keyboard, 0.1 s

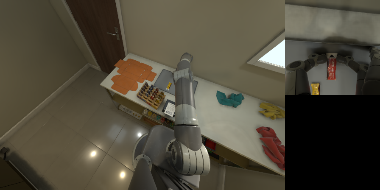R 412 850 714, 7 100 4, 89 -4 -45, 24, tips 0 -27 157, 30 114 165, 0 20 160, -30 116 164. Base. Camera 1658, 0 87 50, 100 0 0

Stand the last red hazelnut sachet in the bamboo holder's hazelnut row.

> r6 x2
